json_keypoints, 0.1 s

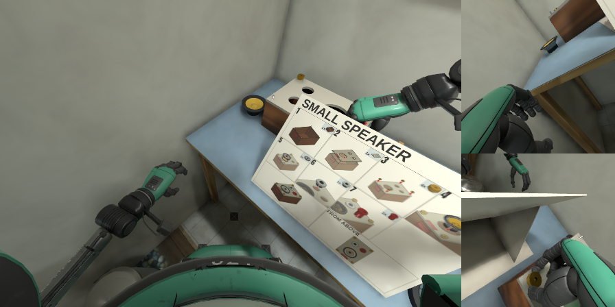R 426 -338 153, 0 -1 -100, 30 95 -1, 10, tips 12 28 125, 19 61 126, 7 45 70, -10 42 62, -22 41 56. L 369 166 -6, 39 -15 -91, -84 35 -41, 46, tips 15 -17 124, 21 -77 125, 4 -77 125, -13 -77 121, -27 -79 109. Base. Head 0 50. Camera 122 -10 527, 56 1 -83, 0 -100 -1
{"right": {"points": [425.7, -336.8, 273.2, 421.3, -351.9, 153.3, 430.3, -323.3, 153.1], "thumb": [11.9, 28.1, 124.7], "index": [18.8, 61.5, 126.1], "middle": [6.7, 44.7, 70.0], "ring": [-9.8, 42.1, 62.1], "little": [-21.6, 41.0, 55.8]}, "left": {"points": [323.0, 183.6, 103.6, 341.6, 177.3, -19.3, 396.8, 154.6, 7.8], "thumb": [15.2, -16.8, 124.2], "index": [21.1, -77.3, 124.9], "middle": [3.9, -77.2, 125.5], "ring": [-12.6, -77.2, 121.5], "little": [-27.3, -79.3, 109.4]}, "base": [0.0, 0.0, 0.000], "head": [-0.002, 0.872]}

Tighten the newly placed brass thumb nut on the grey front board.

{"right": {"points": [425.3, -337.0, 273.2, 422.4, -347.5, 153.3, 428.4, -328.4, 153.2], "thumb": [18.4, 42.0, 120.7], "index": [17.0, 48.8, 122.2], "middle": [6.7, 44.6, 69.2], "ring": [-9.8, 42.1, 62.3], "little": [-20.9, 41.0, 55.1]}, "left": {"points": [322.7, 183.4, 103.4, 341.3, 177.1, -19.5, 396.7, 154.3, 7.7], "thumb": [15.2, -16.6, 124.2], "index": [21.2, -78.0, 125.7], "middle": [4.4, -77.6, 125.4], "ring": [-12.6, -77.3, 121.4], "little": [-27.8, -79.0, 109.0]}}
